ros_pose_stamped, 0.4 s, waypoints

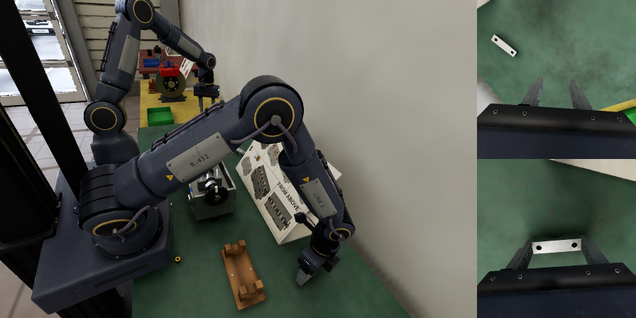R 483 -398 20, 0 0 -100, 99 15 0, 79. L 471 370 206, 0 0 -100, -80 60 0, 46. Base. Camera 122 -570 629, 41 71 -58, 88 -46 5
right_pose: {position: {x: 0.4831, y: -0.3980, z: 0.0198}, orientation: {x: -0.650, y: -0.760, z: -0.001, w: 0.001}}
right_gripper: {position: 0.0790}
left_pose: {position: {x: 0.4705, y: 0.3701, z: 0.2061}, orientation: {x: -0.448, y: 0.894, z: 0.000, w: 0.000}}
left_gripper: {position: 0.0456}
base: {forward: 0.0000, left: 0.0000, turn_left: 0.000}

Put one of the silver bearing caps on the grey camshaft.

right_pose: {position: {x: 0.4744, y: -0.3775, z: 0.0828}, orientation: {x: -0.664, y: -0.748, z: -0.001, w: 0.001}}
right_gripper: {position: 0.0658}
left_pose: {position: {x: 0.4704, y: 0.3701, z: 0.2061}, orientation: {x: -0.448, y: 0.894, z: 0.000, w: 0.000}}
base: {forward: 0.0001, left: 0.0000, turn_left: 0.000}
